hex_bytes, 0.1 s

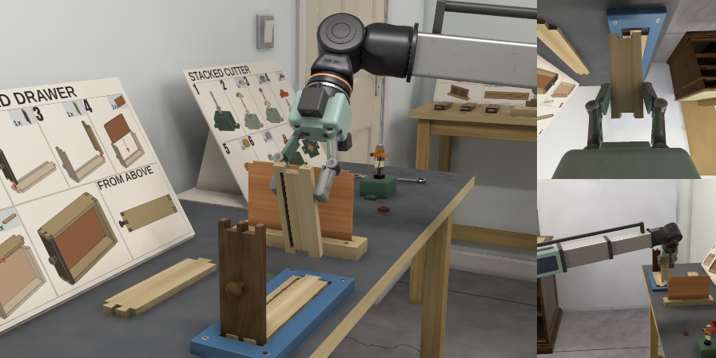R 41 211 835, -28 79 -55, 89 1 -45, 51. Camera 354, 0 23 97, 100 0 0

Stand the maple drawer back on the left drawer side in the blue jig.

81F8377F2800738816920
